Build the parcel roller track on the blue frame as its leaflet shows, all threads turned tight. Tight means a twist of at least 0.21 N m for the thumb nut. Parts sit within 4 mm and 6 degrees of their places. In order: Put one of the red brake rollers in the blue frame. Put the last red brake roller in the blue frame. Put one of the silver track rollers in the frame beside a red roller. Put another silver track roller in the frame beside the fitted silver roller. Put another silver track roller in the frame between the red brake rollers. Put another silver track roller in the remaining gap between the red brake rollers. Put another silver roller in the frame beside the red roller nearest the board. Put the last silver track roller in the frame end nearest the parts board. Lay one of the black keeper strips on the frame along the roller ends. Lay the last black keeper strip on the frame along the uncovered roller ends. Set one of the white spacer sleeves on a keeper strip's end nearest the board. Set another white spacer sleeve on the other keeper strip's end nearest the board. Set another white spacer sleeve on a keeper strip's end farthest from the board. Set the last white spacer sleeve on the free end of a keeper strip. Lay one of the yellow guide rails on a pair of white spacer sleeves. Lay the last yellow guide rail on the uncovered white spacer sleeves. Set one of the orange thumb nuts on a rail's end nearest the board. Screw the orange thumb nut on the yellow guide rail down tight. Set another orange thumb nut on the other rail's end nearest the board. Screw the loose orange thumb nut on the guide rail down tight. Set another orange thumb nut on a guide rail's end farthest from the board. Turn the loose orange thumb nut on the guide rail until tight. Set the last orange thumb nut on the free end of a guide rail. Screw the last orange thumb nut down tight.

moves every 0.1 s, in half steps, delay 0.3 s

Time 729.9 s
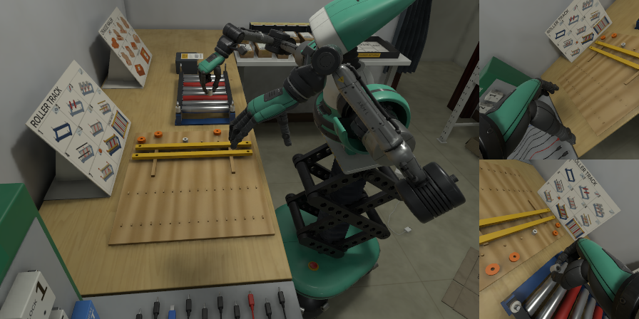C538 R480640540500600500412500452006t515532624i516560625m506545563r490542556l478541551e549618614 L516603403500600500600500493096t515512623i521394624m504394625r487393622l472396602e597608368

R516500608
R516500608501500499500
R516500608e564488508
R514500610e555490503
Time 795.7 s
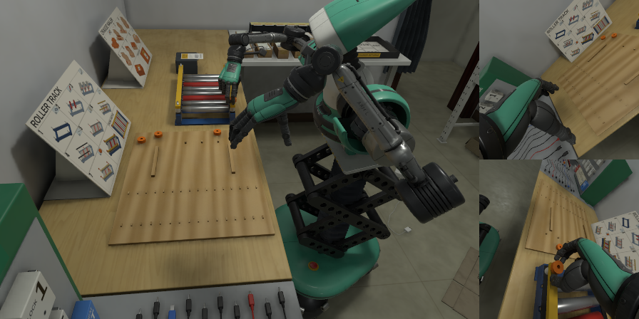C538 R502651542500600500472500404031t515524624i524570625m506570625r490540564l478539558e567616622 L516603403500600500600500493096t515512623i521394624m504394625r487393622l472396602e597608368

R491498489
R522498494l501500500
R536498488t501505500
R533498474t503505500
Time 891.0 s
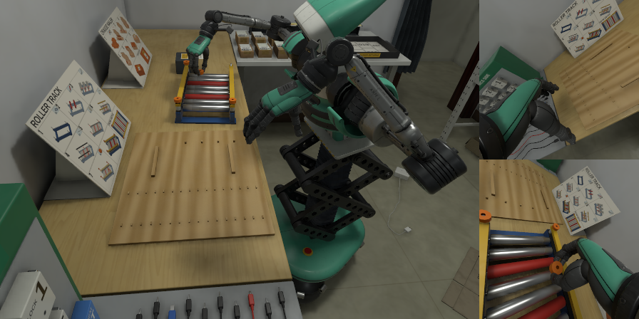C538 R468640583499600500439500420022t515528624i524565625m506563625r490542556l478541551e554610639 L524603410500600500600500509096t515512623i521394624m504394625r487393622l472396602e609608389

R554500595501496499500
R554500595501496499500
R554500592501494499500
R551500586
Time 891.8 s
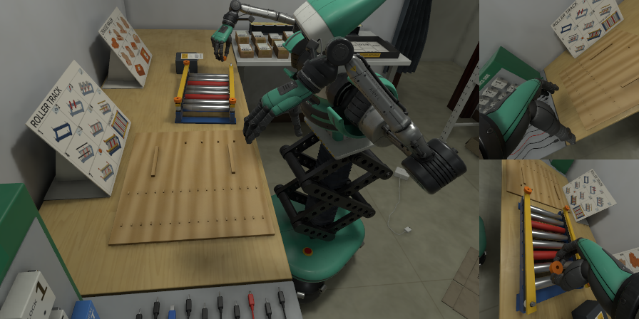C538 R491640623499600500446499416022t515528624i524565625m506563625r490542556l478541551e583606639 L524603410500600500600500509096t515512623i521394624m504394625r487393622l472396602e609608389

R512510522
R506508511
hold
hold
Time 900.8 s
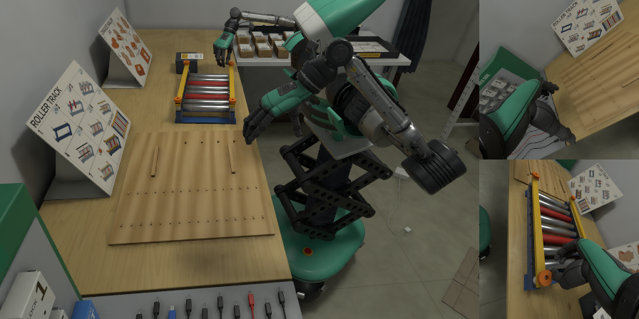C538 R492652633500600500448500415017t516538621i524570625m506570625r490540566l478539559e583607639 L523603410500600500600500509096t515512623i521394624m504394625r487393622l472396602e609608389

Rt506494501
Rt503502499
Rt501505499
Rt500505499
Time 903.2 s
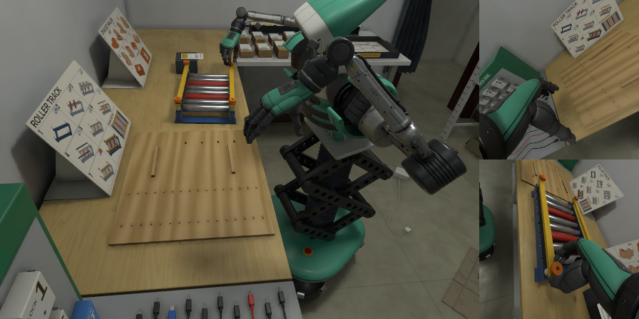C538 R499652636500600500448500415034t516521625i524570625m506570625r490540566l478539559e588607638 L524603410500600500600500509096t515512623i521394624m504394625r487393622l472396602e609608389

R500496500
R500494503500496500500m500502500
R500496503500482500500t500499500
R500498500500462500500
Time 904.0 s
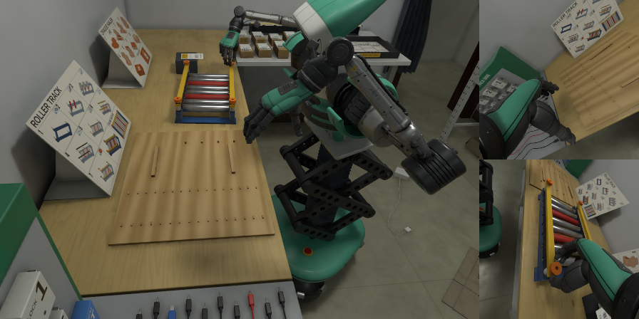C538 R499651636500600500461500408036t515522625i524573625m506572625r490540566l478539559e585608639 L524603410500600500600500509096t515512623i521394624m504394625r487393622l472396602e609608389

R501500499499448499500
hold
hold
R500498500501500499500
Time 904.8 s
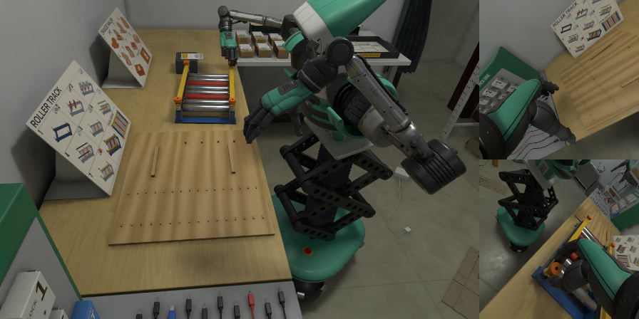C538 R499651636500600500528500404036t515522625i524573625m506572625r490540566l478539559e567609641 L524603410500600500600500509096t515512623i521394624m504394625r487393622l472396602e609608389

R501502501t500506500i500495500m500495500
R501506501500502500500t500512500i500490500m500489500
R500508503500504500500i500489500m500489500
R500504500500506500500t500500499i500496500m500495500
R500502500500506500500t501509497i499497499m500497498
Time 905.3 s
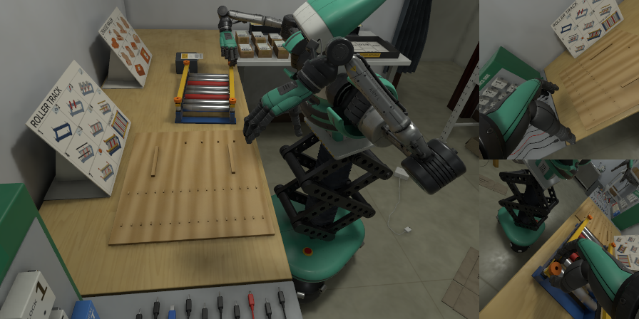C538 R499651636500600500528500404031t515524625i524570625m506570625r490540566l478539559e567609641 L524603410500600500600500509096t515512623i521394624m504394625r487393622l472396602e609608389

R501502501500504500500t503526491i498490497m499490495r500500497l501500498
R500500503500512500500t505540483i497483494m499483492
R500500500500526500500t506543479i497480492m499480490r500500497l501500497
R501500499499544501500i497478491m499480490r500500497l501500497
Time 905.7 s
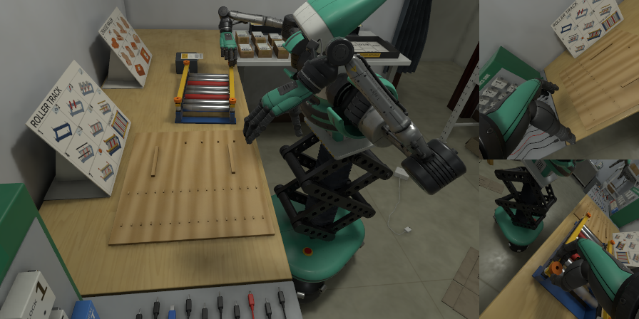C538 R499652636500600500525500403023t515527624i524565625m507564625r490540566l478539559e568609641 L524603410500600500600500509096t515512623i521394624m504394625r487393622l472396602e609608389

R501498499500562503500t507542479r500500497
R501498501501572501500i496480492r500500497l500500498
R500498500500576500500t509539481i496481493m499481491r500500497l500500498
R500498500499576501500t510537483i496482494m499482492l500500498
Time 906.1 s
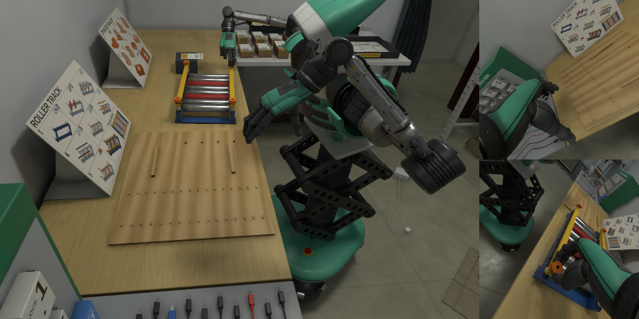C538 R499652636500600500500500400019t512530624i525564625m507564625r490540562l479539556e573609641 L524603410500600500600500509096t515512623i521394624m504394625r487393622l472396602e609608389

R499498501500576503500t509535484i498483494m499483492r500501497l500501498
R500496500501576501500t509534485m499483493l500501498
R500496500500576503500t507533486i497483494m499485493
R500496500500574503500t507532486r500501499l500501499
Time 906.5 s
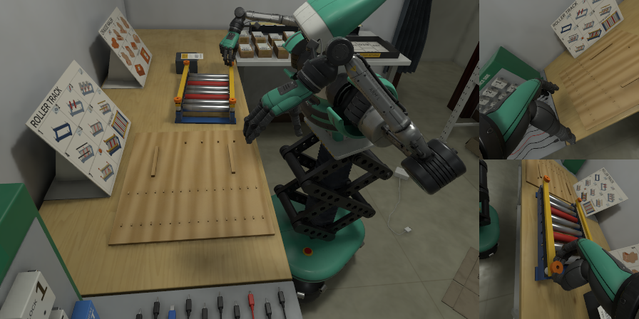C538 R499653636500600500446500416019t513530624i524565625m506564625r490540559l479539553e587606638 L524603410500600500600500509096t515512623i521394624m504394625r487393622l472396602e609608389

R500496500499574501500t507531487i497484494r500501499l500501499
R500496500499576501500m500486494
R499496501500576503500
R499496499500576503500r499501499
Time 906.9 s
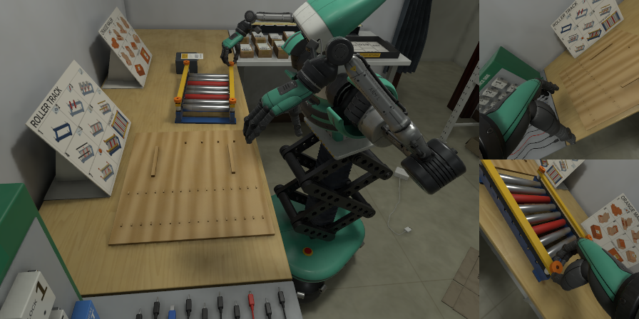C538 R499653636501600500410501457019t514530624i524565625m505563625r490541557l478541552e599600633 L524603410500600500600500509096t515512623i521394624m504394625r487393622l472396602e609608389

R498496496499576501500
R498498496499576501500
R497496497499576501500
R499498499499578501500
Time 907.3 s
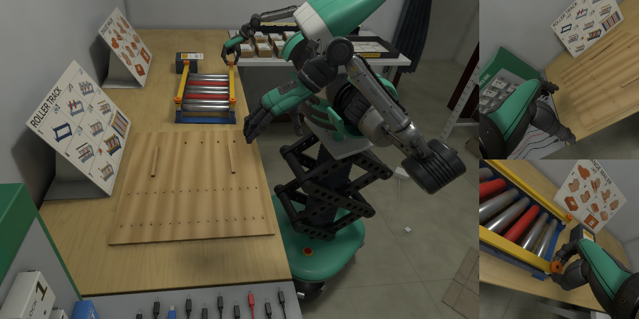C538 R499653636501600500401501513019t513530624i525565625m505563625r490542556l478541551e603583625 L524603410500600500600500509096t515512623i521394624m504394625r487393622l472396602e609608389

R499498499499578501500t512530488r500501500
R497498500499578501500m500485493
R497498500499578501500t515530488m500484493
R499498499500568500500t517530488
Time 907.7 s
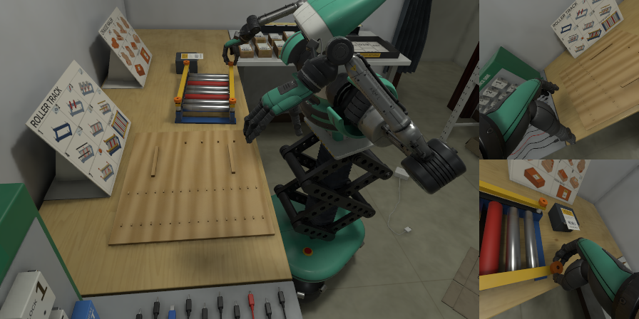C538 R499653636500600500423500564019t509531623i525564625m506564625r489542556l478541551e599574622 L524603410500600500600500509096t515512623i521394624m504394625r487393622l472396602e609608389

R500498500500550500500t521530488i496488496m499482492
R501498499500482500500t524530488m498482492
hold
Rt523531487
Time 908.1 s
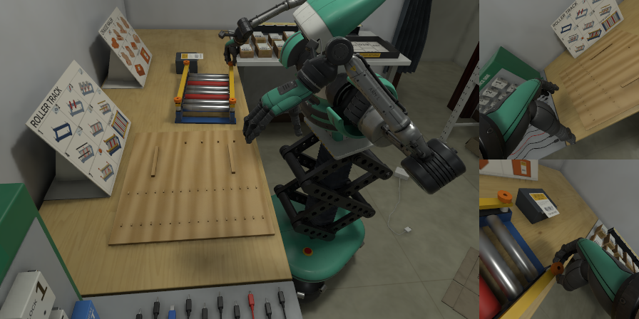C538 R499653637499600500463500593017t504531623i525561624m507565625r490543556l478541551e587571624 L523603411500600500600500509096t515512623i521394624m504394625r487393622l472396602e609608389

hold
hold
R499500499500500500500t521531487i497485494
hold
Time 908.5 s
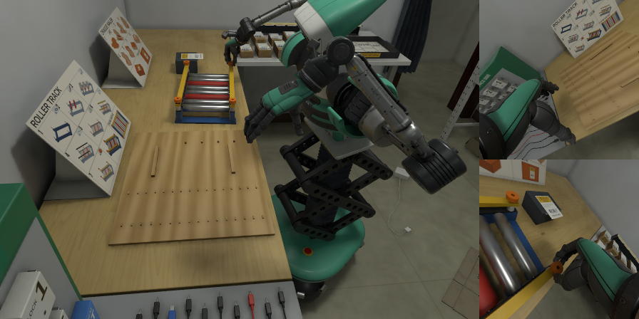C538 R499653637499600500451499587019t508530624i524563625m506565625r490543556l478541551e590571623 L524603411500600500600500509096t515512623i521394624m504394625r487393622l472396602e609608389

hold
hold
Rt514521494i498490497m499489496
Rt503505499i500498499m500497499
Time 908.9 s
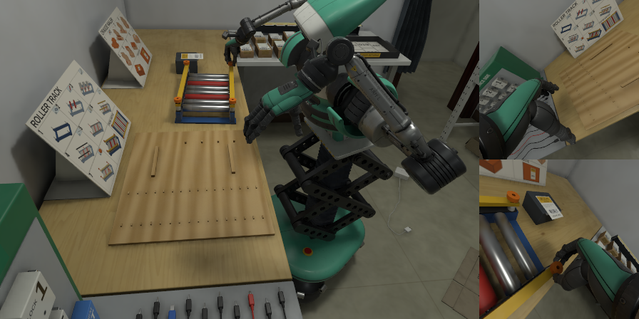C538 R499653637499600501450499587019t510530624i524564625m506564625r490543556l478541551e590571623 L524603410500600500600500509096t515512623i521394624m504394625r487393622l472396602e609608389

Rt500499500i500501500m500501500
Rt501499500i500502500m500501500
Rt502498500i500502500m500502500
Rt502498500i500503500m500502500
Rt503492500i500507500m500507499r500499502l500499501
Rt505487500i500512500m500513499r500500504l501497503
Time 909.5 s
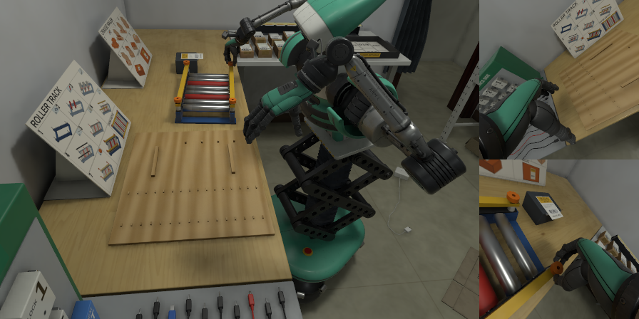C538 R499653636499600501450499587023t508528624i524565625m506566626r490543556l478541551e590571623 L524603410500600500600500509096t515512623i521394624m504394625r487393622l472396602e609608389

Rt505484500i500516500m500516499r500499504l501498505
Rt503484500i500518500m500517500l501499503
Rt502489500r500497504l500500502
Ri500506500m500505500r500498505l500501503
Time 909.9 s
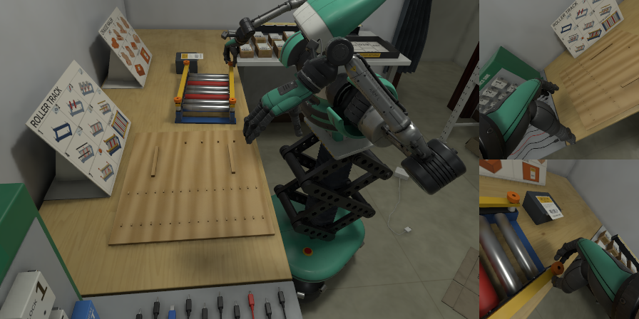C538 R499653636499600501451499587037t511521624i524572625m506573625r490542558l478540552e590571623 L524603410500600500600500509096t515512623i521394624m504394625r487393622l472396602e609608389

Rm500501500
Rl500501503
Rr500500501
Rr500500501l501500501
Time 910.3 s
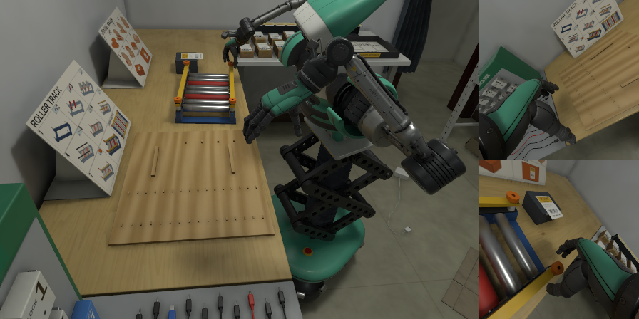C538 R499653636499600500451499587069t515505624i524590625m506589625r490540563l478539556e590571623 L524603410500600500600500509096t515512623i521394624m504394625r487393622l472396602e609608389

R500498500497502500500l501499501e505514510
Re506522514
R500498503e506520511
R501496501e506516508
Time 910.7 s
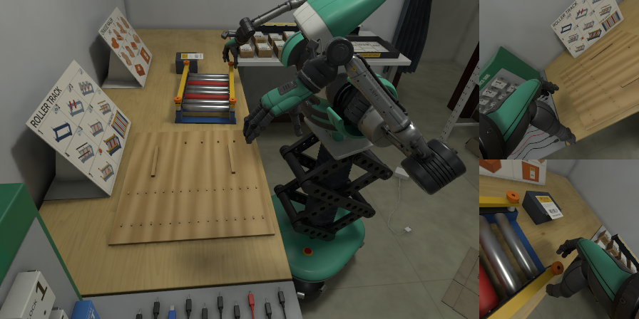C538 R499653636499600500451499587070t515504624i524589625m506589625r490540566l478540559e590571623 L524603410500600500600500509096t515512623i521394624m504394625r487393622l472396602e609608389

R500490500e509518508
R500476500e513524510
R501458501e517532511
R504440501e520540514
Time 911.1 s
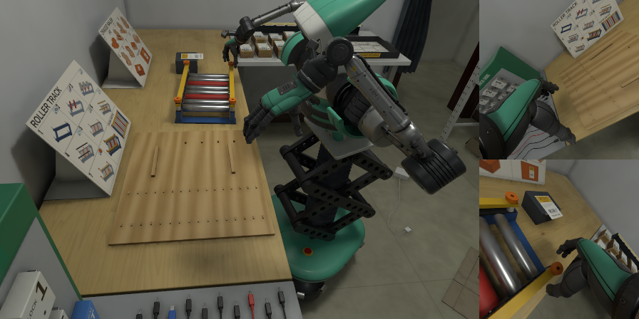C538 R499652636499600499452500587070t515504624i524589625m506589625r490540566l479539560e592575626 L524603410500600500600500509096t515512623i521394624m504394625r487393622l472396602e609608389

R510428501e524548515
R528420502e532558513
R544416506501502499500e536568512
R553420506e527572512
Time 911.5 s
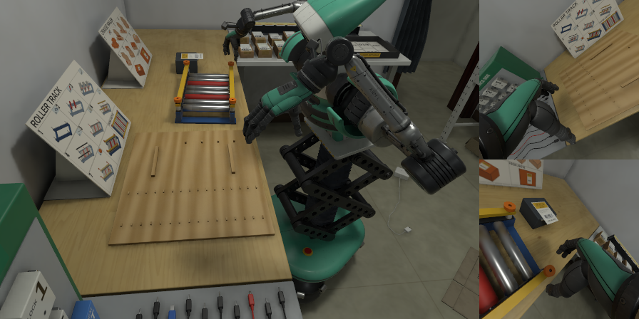C538 R499642636499600499451500587070t515504624i524589625m506589625r490540566l479539560e596582628 L524603410500600500600500509096t515512623i521394624m504394625r487393622l472396602e609608389

R553432506e519566509
R544442506e514536502
R535454503
R526466502500500500500
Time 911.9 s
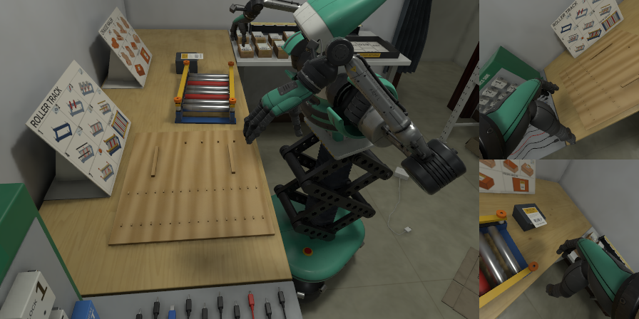C538 R508625637499600500452500588070t515504624i524589625m506589625r490540566l479539560e602596631 L524603410500600500600500509096t515512623i521394624m504394625r487393622l472396602e609608389

R517478502
hold
R501498501
R500500500
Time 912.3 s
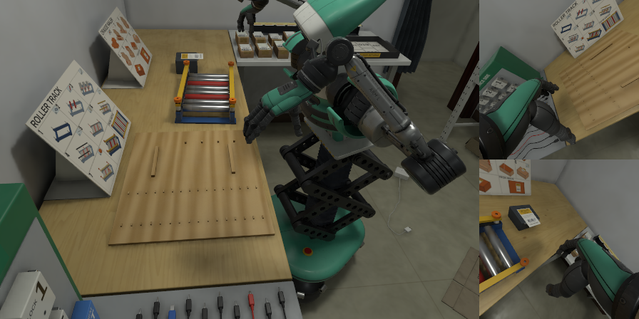C538 R515616638499600500452500588070t515504624i524589625m506589625r490540566l479539560e605601630 L524603410500600500600500509096t515512623i521394624m504394625r487393622l472396602e609608389

hold
hold
hold
hold
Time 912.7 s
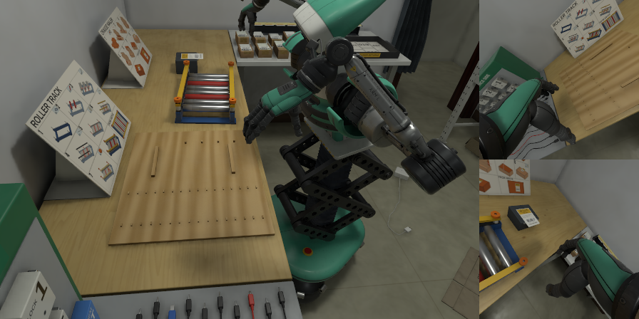C538 R516615638499600500452500588070t515504624i524589625m506589625r490540566l479539560e606601630 L524603410500600500600500509096t515512623i521394624m504394625r487393622l472396602e609608389

hold
hold
hold
hold
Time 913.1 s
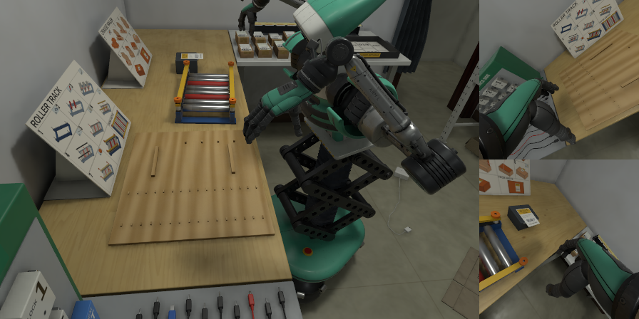C538 R516615638499600500452500588070t515504624i524589625m506589625r490540566l479539560e606601630 L524603410500600500600500509096t515512623i521394624m504394625r487393622l472396602e609608389

done
